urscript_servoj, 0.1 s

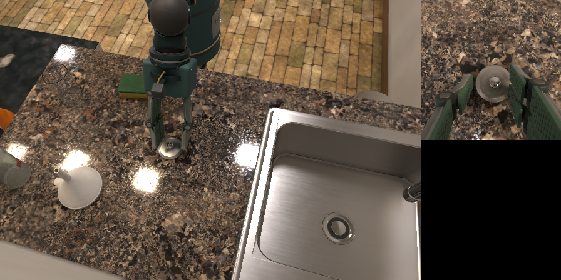R joints 73 15 150 -8 62 -164, 189 -655 957, 2 -49 -87, -100 -5 0, 59. Torso joints 177. Camera 412 -966 1638, -16 43 -89, 96 26 -5
servoj([1.2803, 0.2700, 2.6212, -0.1343, 1.0777, -2.8628])
rq_move(164)
set_torso([0.177])

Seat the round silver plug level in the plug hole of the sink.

servoj([1.2898, 0.2766, 2.6171, -0.1340, 1.0775, -2.8637])
